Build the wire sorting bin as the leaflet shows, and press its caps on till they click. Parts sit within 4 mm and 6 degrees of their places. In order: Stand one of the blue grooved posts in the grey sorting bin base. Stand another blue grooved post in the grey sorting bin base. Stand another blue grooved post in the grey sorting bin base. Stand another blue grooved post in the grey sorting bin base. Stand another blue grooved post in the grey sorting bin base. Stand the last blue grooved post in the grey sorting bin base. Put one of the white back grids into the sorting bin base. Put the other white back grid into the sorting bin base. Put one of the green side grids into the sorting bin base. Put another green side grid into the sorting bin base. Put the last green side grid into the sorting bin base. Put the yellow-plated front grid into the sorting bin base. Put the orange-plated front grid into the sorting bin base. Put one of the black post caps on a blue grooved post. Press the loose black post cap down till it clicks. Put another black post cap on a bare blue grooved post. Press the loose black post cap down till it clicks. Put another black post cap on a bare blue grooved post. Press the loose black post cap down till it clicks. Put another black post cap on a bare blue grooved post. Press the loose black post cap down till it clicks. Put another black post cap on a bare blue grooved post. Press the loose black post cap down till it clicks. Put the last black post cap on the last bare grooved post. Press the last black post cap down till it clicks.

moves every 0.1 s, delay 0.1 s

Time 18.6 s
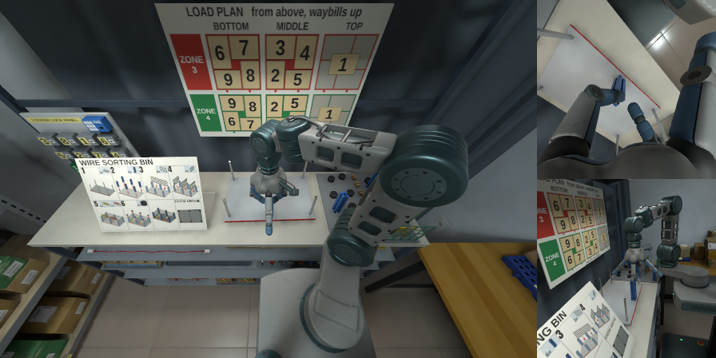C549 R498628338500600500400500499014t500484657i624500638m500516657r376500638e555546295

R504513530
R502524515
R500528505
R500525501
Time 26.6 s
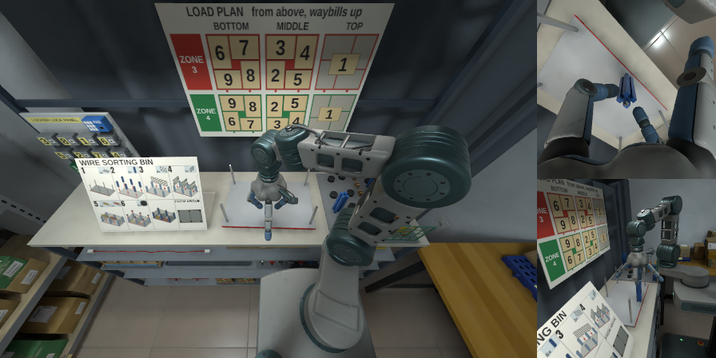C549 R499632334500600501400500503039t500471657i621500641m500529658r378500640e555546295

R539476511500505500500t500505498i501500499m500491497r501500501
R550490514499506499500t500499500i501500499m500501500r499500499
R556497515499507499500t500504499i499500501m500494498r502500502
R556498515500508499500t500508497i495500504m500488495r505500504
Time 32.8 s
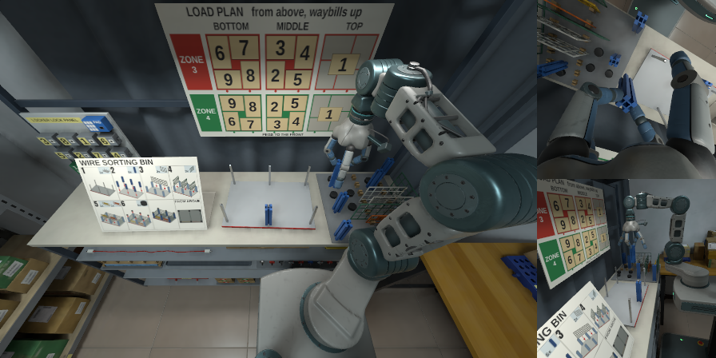C549 R556602354500600501406500533020t500480656i598500656m500519657r392500651e568546283

R443499489500494500500
R442498489500494500500
R442497489500494500500
R443497489500494500500
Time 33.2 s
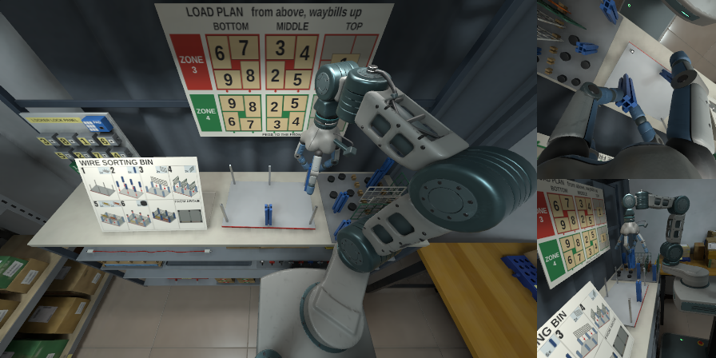C549 R531602349500600500403500525020t500480656i598500656m500519657r392500651e565547285

R443497489500494500500
R443498489500494500500
R443498489500494500500
R443497489500494500500
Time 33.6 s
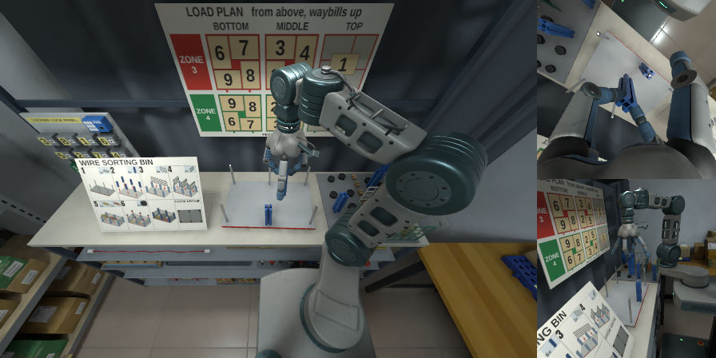C549 R504602345500600500401500515020t500480656i598500656m500519657r392500651e555546294

R444497488500494500500
R444498488501494500500m500480489
R444498489501495500500
R444498489501495500500
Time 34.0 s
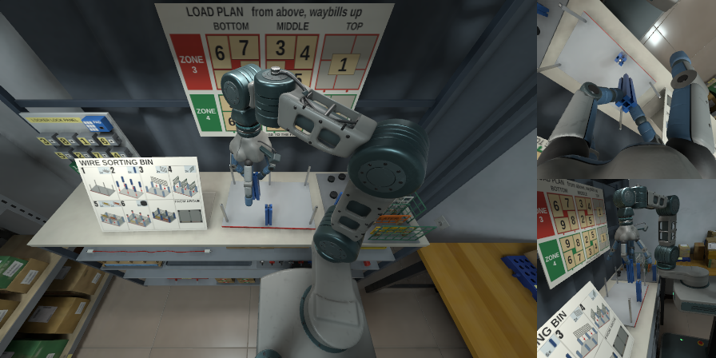C549 R483602340500600500400500508020t500480656i598500656m500519657r392500651e544546299

R445498490500494500500
R449499490500494501500
R459500492501496501500e469506509
R471500494501497501500
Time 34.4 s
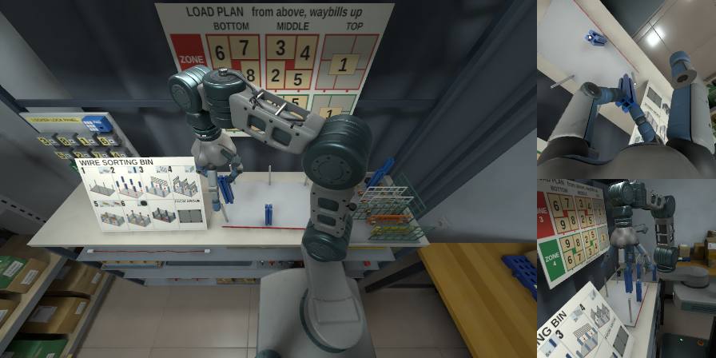C549 R461601336501600500400501500020t500480656i598500656m500519657r392500651e526547304

R486499498
hold
hold
R502500500
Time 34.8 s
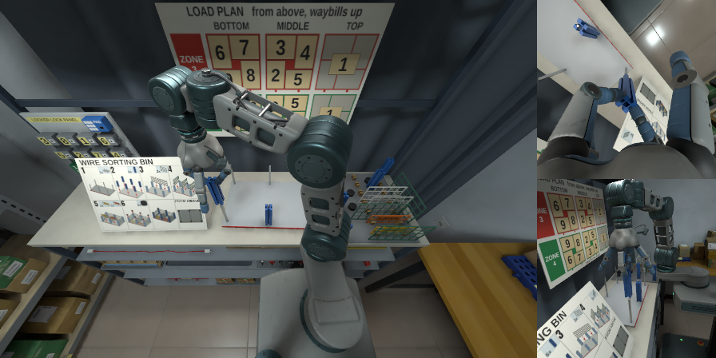C549 R455601336500600500400500498020t500480656i598500656m500519657r392500651e520549307

hold
hold
hold
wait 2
R500505500500501500500
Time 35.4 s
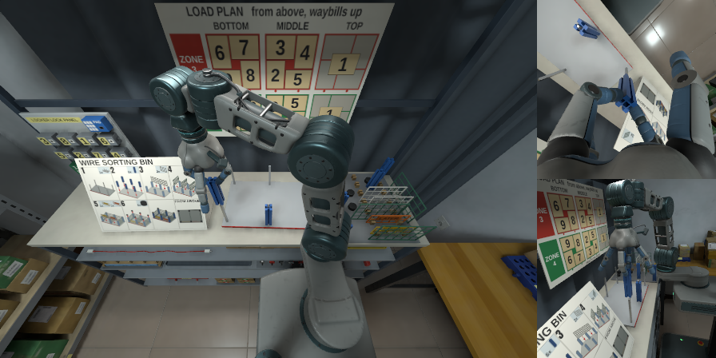C549 R455601335500600500400500498020t500480656i598500656m500519657r392500651e520549306

R499509500
R499511500500501500500
R500511500
R501514500
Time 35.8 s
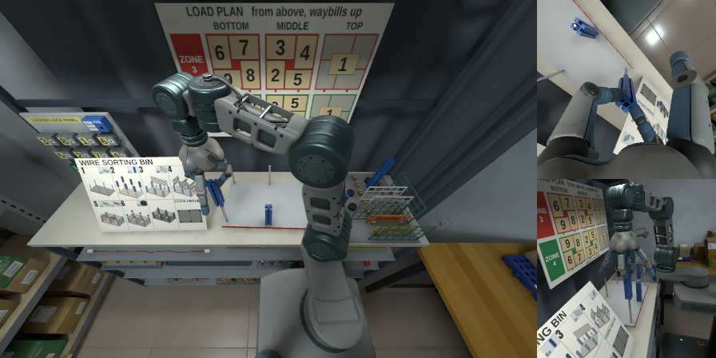C549 R455604335500600500400500499020t500480656i598500656m500519657r392500651e520549307

R501516500
R500510500500500500500
R500503500
hold
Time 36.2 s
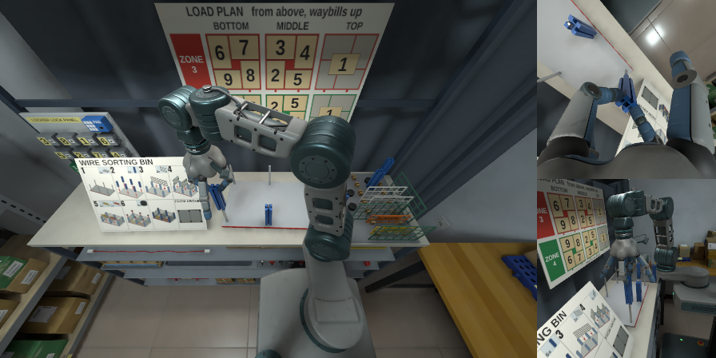C549 R455610335500600500400500499020t500480656i598500656m500519657r392500651e521549306

hold
R501510500
R502523500
R501535500
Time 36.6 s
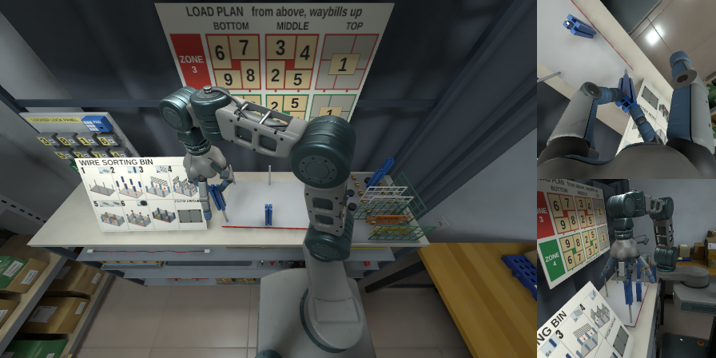C549 R455613336500600500400500500020t500480656i598500656m500519657r392500651e522549307

R500543500
R500544500
R501539500
R501529500
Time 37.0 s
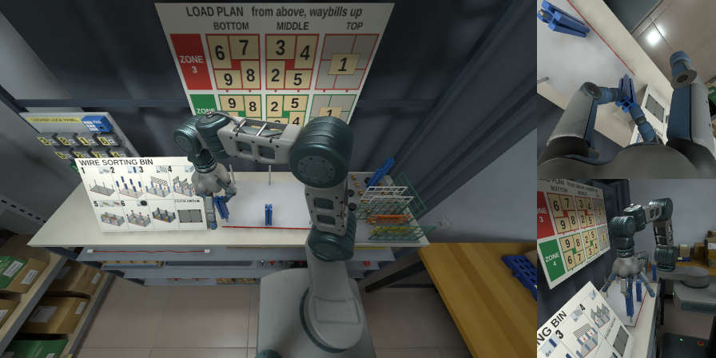C549 R455628335500600500400500500020t500480656i598500656m500519657r392500651e521550307

R500519500
R500509500
R501503500
hold
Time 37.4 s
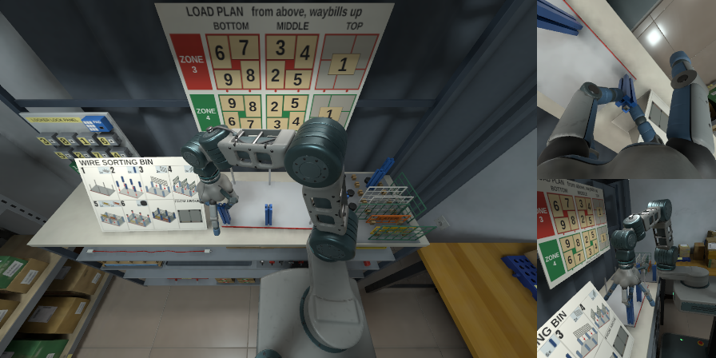C549 R455637336500600500400500500020t500480656i598500656m500519657r392500651e519551308

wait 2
Rt500506498m500484492
Rt500490504i498500500m500505503r504500502
Rt500456508i497500501m500540508r509500505
R500501500t500443505i497500501m500556506r512500506
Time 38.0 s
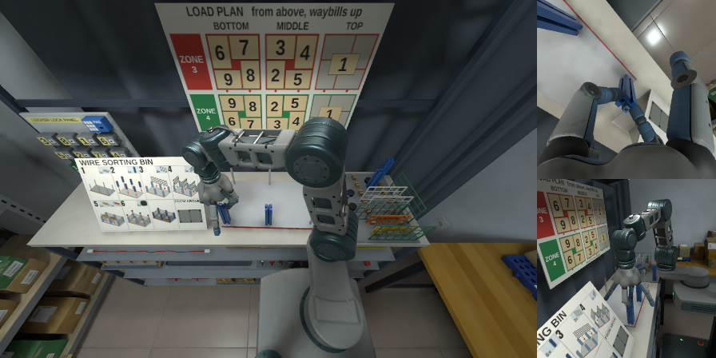C549 R455637336500600500400500500022t500478657i597500656m500519657r392500651e519551308

Rt500449499i498500501m500556501r511500505
Rt500471495i498500501m500537496
Rt500480494m500527493r504500501
hold
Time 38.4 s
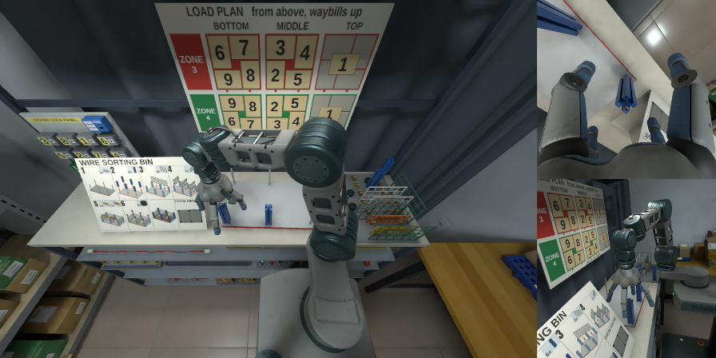C549 R455637336500600500400500500140t500418661i594500657m500577663r405500657e519551308

hold
R507492502t500510499i488500500m500491499r512500500
R516485504
R531485508t500511500i489500500r511500500
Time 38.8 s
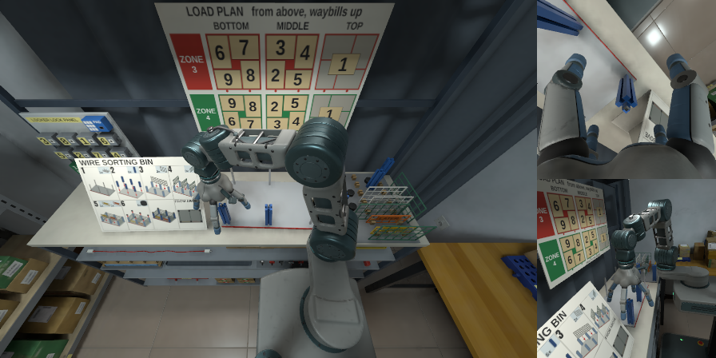C549 R456636336500600500400500500160t500409658i591500658m500590658r409500658e520551308

R543489512t500511499i490500499m500490499r510500499
R551492514500499500500t500512500i490500500m500490500r511500500
R553492514t500511500i490500500m500490500r511500500
R553492514t500512500i489500500m500489500r511500500
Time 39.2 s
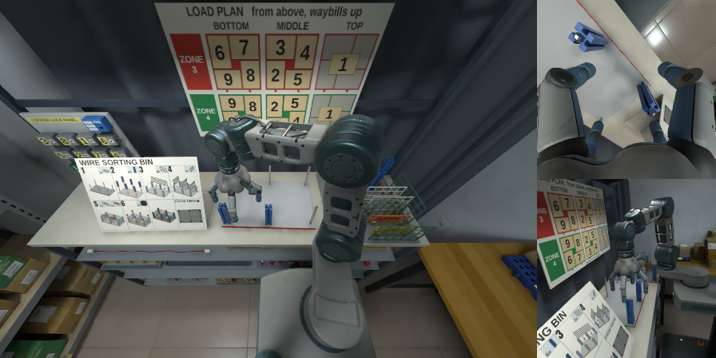C549 R473631340499600500400499499131t500426657i576500658m500576658r424500658e534548305

R552491514500499499500t500512500i489500500m500490500r511500500
R552491514t500512500i489500500m500490500r511500500
R552492515t500512500i489500500m500489500r511500500
R553493515t500512500i489500500m500489500r511500500
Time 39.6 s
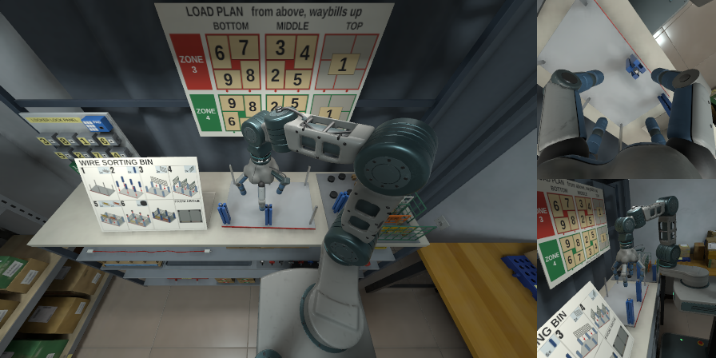C549 R495627346499600500400499498104t500441658i564500658m500564658r437500658e549547300

R552493515t500512500i489500500m500489500r512500500
R552493514500499499500t500512500i488500500m500488500r512500500
R552494514t500512500i488500500m500488500r512500500
R553495514t500512500i487500500m500487500r513500500
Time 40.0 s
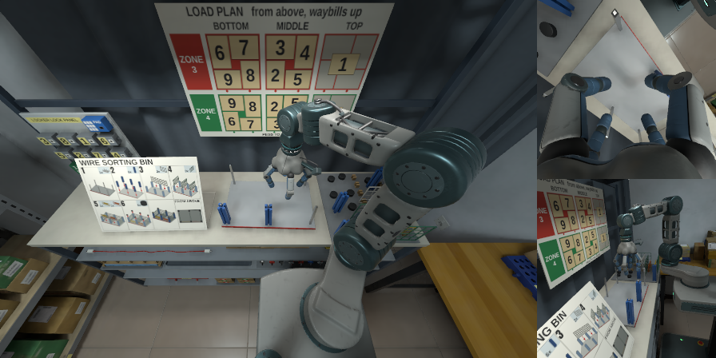C549 R520624352500600500400500497073t500457658i549500658m500549658r452500658e561546293

R553495515t500512500i487500500m500487500r513500500
R553495515500499500500t500511500i487500500m500486500r513500500
R552496514t500506500i487500500m500486500r513500500
R552497514t500502499i496500499m500496499r504500499
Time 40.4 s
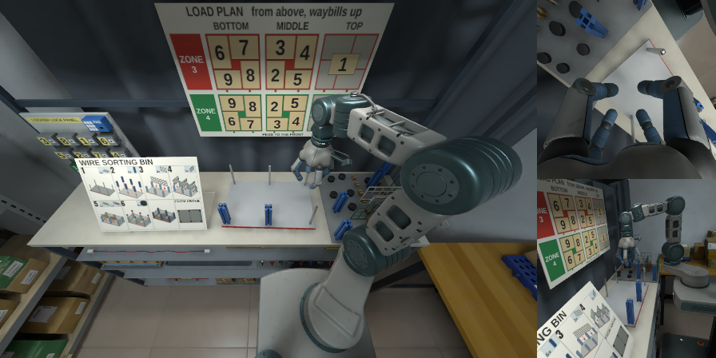C549 R543622358499600500400499495043t500472658i534500658m500534658r467500658e566546290

R552497515t500507497i490500496m500491496r509500496
R553498515500499499500t500502499i496500498m500496498r504500498
R553498515t500506499i489500497m500489497r511500497e514503510
R553499514t500508497i485500495m500485495r515500495
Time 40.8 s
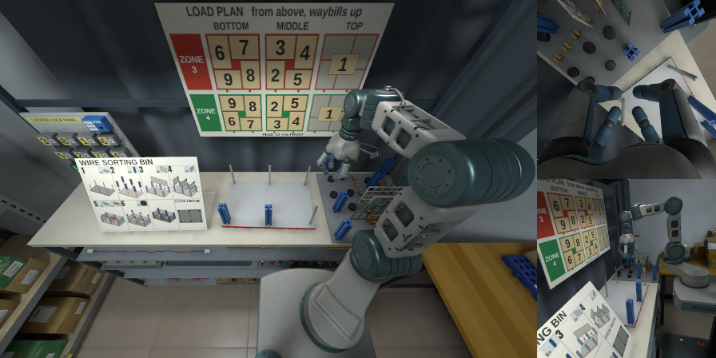C549 R563621363499600500400499495030t500477656i526500656m500526656r474500656e569547292

R553500514501500499500t500510496i484500493m500483493r516500493
R552500515t500494502i506500503m500507503r493500503
R552500515
R553500515500499499500t500491504
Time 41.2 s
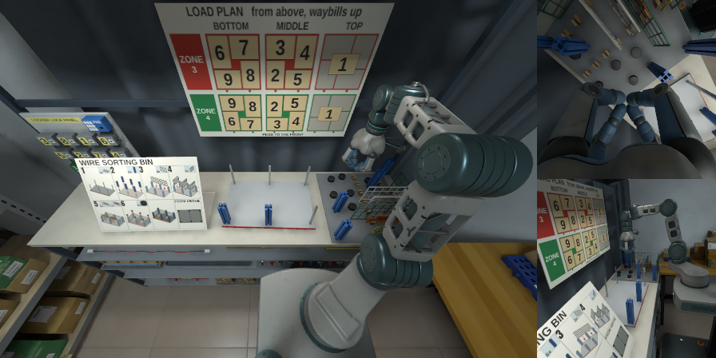C549 R585621369500600500400500494011t500483654i514500652m500513652r487500652e575549298

R552500515
R550500515m500502501r498500501
R548500513501500500500
R538500511
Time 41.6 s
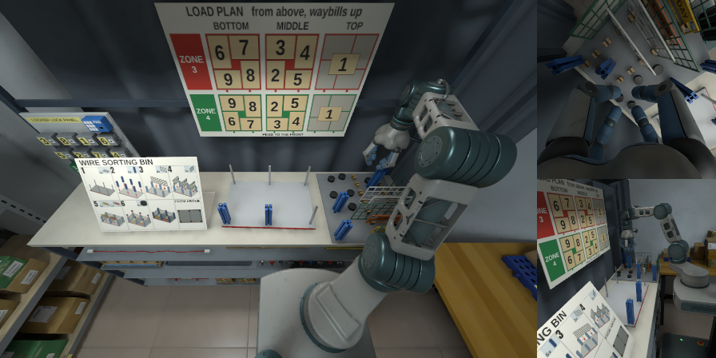C549 R608621375500600499400500493033t500474658i525500657m500526657r474500657e583553308

R526500508
R512499505
R504499501
hold
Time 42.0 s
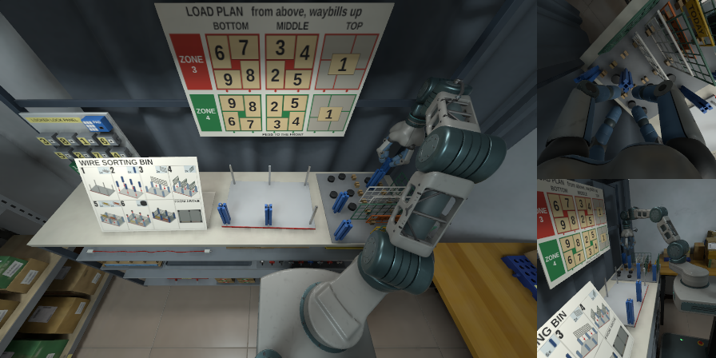C549 R620621378499600500400499493033t500474658i525500657m500526658r474500657e589557313

hold
hold
hold
R499513500
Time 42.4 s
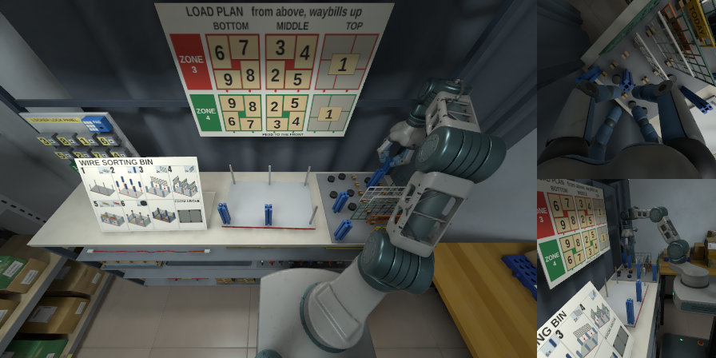C549 R620621378500600500400500493033t500474658i525500657m500526658r474500657e589557313

R499526500
R499536500
R500539500
R500533500
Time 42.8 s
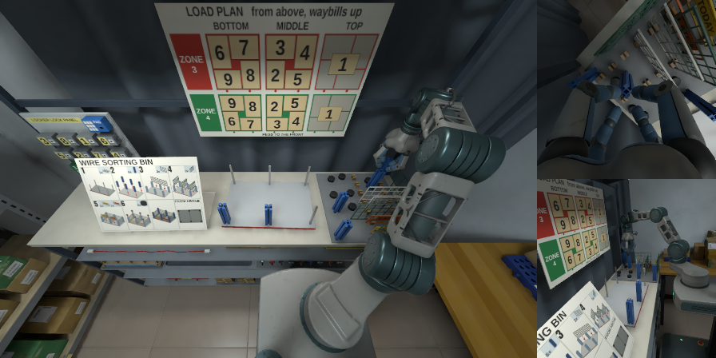C549 R620630378500600500400500493033t500474658i525500657m500526658r474500657e589558313

R500523500t500505500i496500500m500495500r505500500
R500511500
R500503500500499500500t500505500i496500500m500495500r505500500
Rt500506500i496500500m500495500r505500500
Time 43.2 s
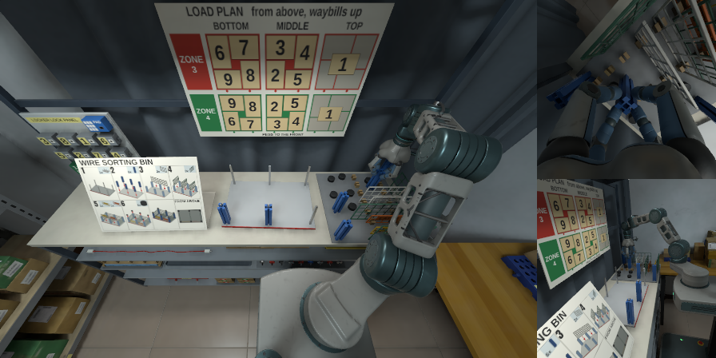C549 R620640378500600500400500493027t500478658i523500657m500523658r477500657e590559315

Rt500501500i496500500m500495500r505500500
Rt500502499i499500499m500498499r501500499
Rt500506497i492500496m500490495r508500496
R500499500t500512494i485500492m500484491r515500492
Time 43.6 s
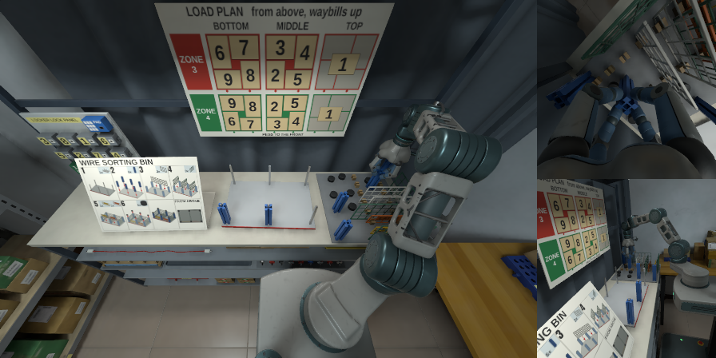C549 R620640378500600500400500492023t500479658i521500658m500521659r479500658e590559315

R500488500t500514493i481500490m500480489r520500490
R499475500r519500490
R495462499
R488455498
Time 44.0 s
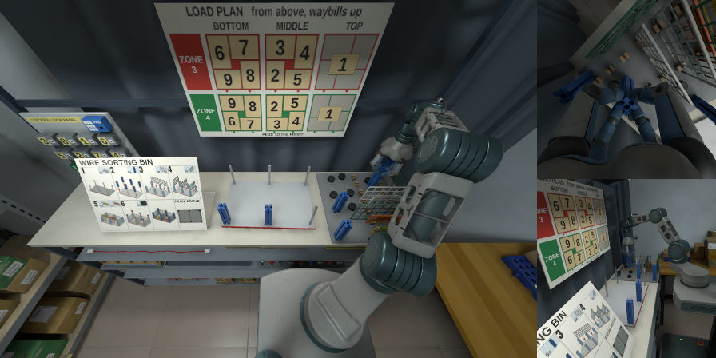C549 R619634378500600500400500492020t500481657i520500656m500520657r481500657e589558313

R474458496
R461467494500501500500
R451477493e480488483
R448483492500502500500e481490483
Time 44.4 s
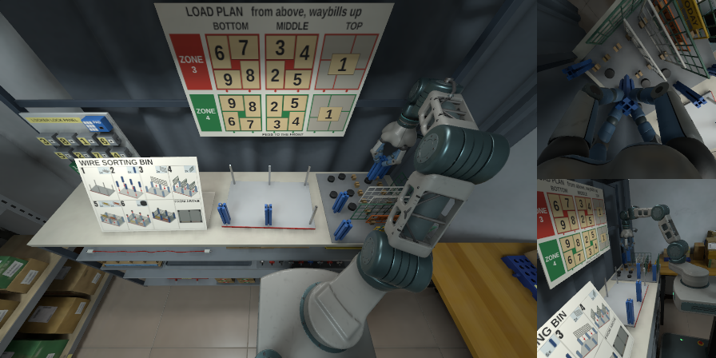C549 R609619377500600500400500493020t500481657i520500656m500520657r481500657e583554309

R447486491e480490484
R446487492499501500500e481492487
R445488494499501500500e482494490
R446489495499502501500
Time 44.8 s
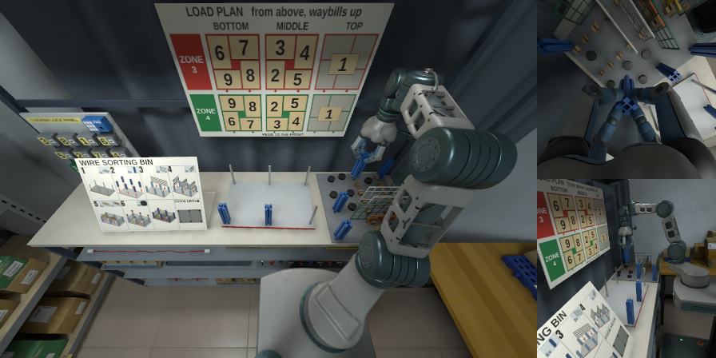C549 R584612373501600500400501495020t500481657i520500656m500520657r481500657e573549301

R446489497500502501500
R446490498
R445491500500501500500
R445493503499501500500
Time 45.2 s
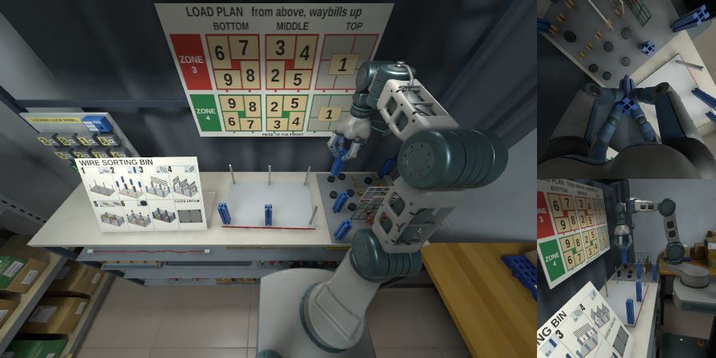C549 R564608372500600501400500497020t500481657i520500656m500520657r481500657e568548300

R445494506499502500500
R445494507
R446495509500502500500e481504519
R446496510e480506522
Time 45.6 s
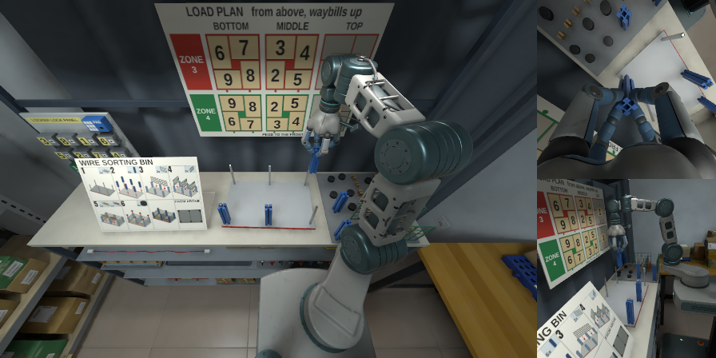C549 R541605375500600500400500499020t500481657i520500656m500520657r481500657e559548305

R447497511500501500500e476508524
R446497512501501500500e471509524
R447497512501502500500
R451497511
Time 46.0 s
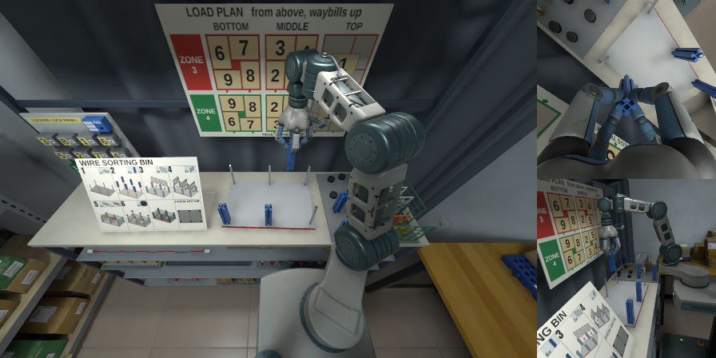C549 R518604379500600500400500501020t500481657i520500656m500520657r481500657e549551315

R460498508500501501500
R472499506
R486500503
hold
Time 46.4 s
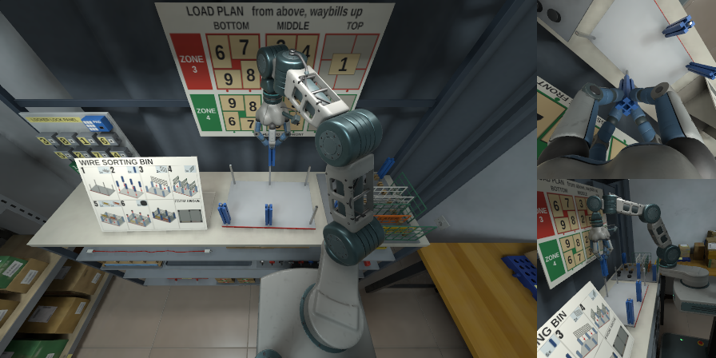C549 R501603383500600500400500503020t500481657i520500656m500520657r481500657e537554323

hold
hold
hold
hold
hold
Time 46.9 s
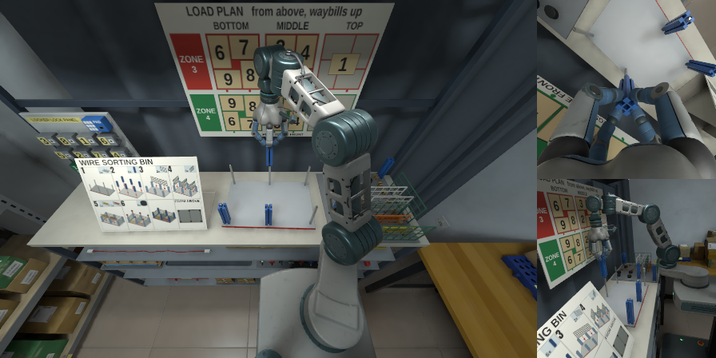C549 R500603384500600500400500503020t500481657i520500656m500520657r481500657e536554323

R501504501500501500500
R502508502
R502510502500501500500
R501511501
R500514500
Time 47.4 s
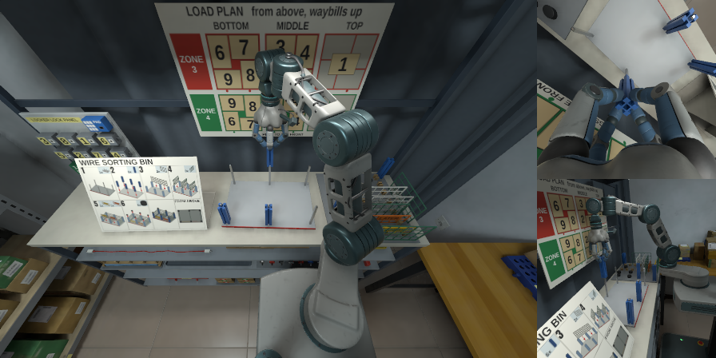C549 R500606384500600500400500504020t500481657i520500656m500520657r481500657e536554323

R500515499e506503502
R500510499e506503503
Re503500502
R499500500
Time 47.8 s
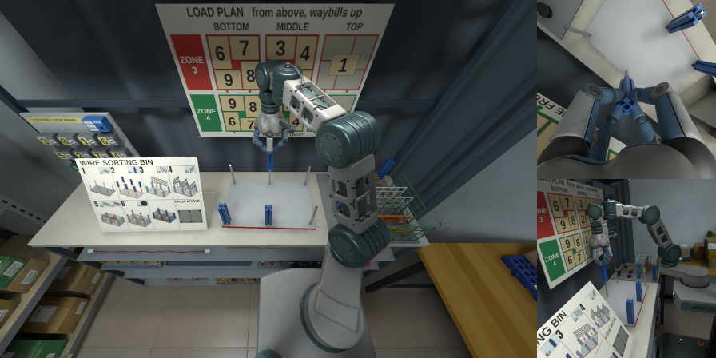C549 R500612384500600500400500505020t500481657i520500656m500520657r481500657e538556323

hold
R501501500
R501510499t500512494i483500492
R500522499
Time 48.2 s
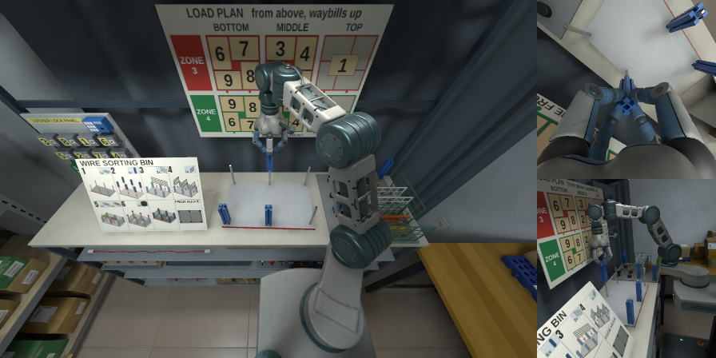C549 R500612384500600500400500505020t500481657i520500656m500520657r481500657e538556323

R500535500
R501543500
R500544500
R500539500
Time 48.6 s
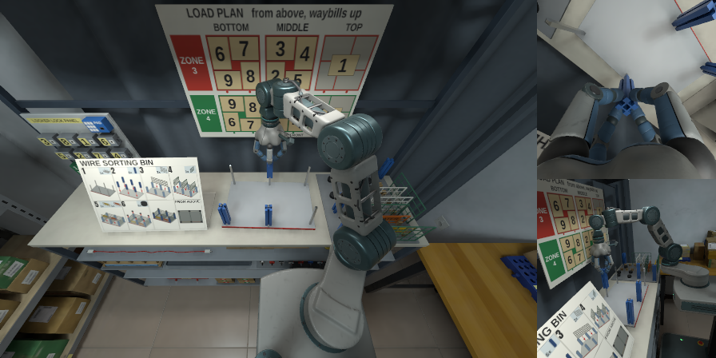C549 R500626384500600500400500505020t500481657i520500657m500520657r481500657e540557324

R500529500
R501519500
R501509500
R500503500
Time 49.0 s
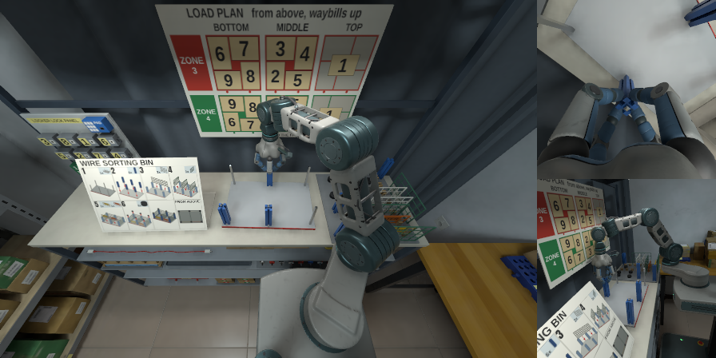C549 R500639384500600500400500505020t500481657i520500657m500520657r481500657e539559325

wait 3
Rt500506497i491500496m500490495r510500495
Rt500499500i501500500m500499500r500500499
Rt500498500i502500500m500502500r498500500
Rt500496500i504500500m500504500r496500500
Rt500496500i504500500m500505500r496500500
hold
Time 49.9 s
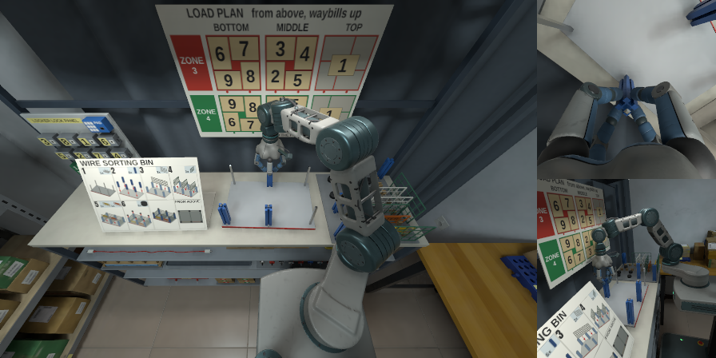C549 R500640384500600500400500505025t500478657i522500657m500522657r478500657e539559325

Rt500497500r497500500
hold
R500493500i501500500m500501500
R500482500
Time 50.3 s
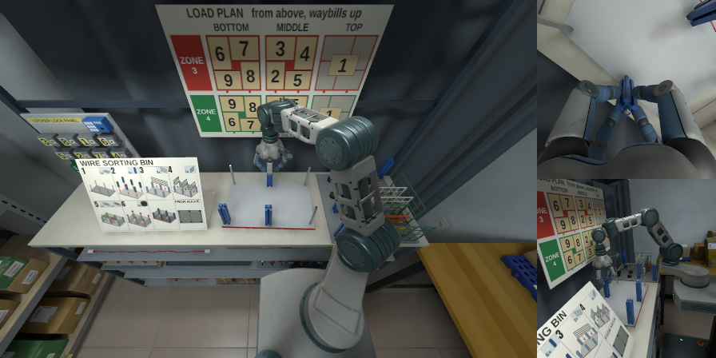C549 R500640384500600500400500505033t500474657i525500657m500526658r475500657e539559325

R504470498
R513463494500499500500
R526467488500498500500
R540482481500498500500
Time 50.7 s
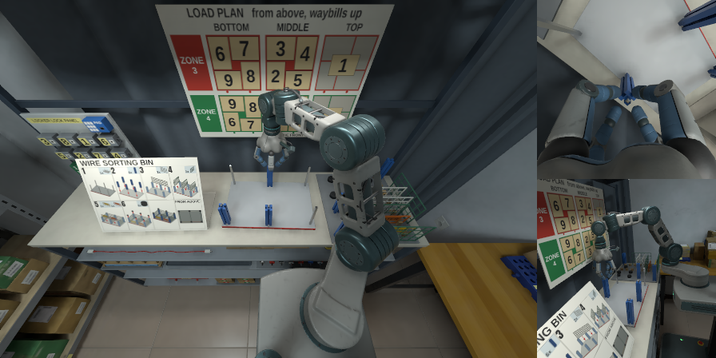C549 R504627382499600501400499504034t500474657i526500657m500526658r474500657e544555320

R548494477499497499500
R550497476499496499500
R550498476500496500500
R550498475500497500500
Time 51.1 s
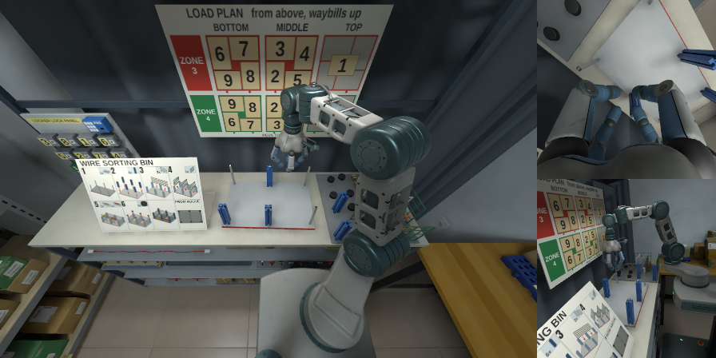C549 R521624374500600500400500500034t500474657i526500657m500526658r474500657e554551310

R550497475499497500500
R550497476499497500500
R550498476499497499500
R550498476500497499500
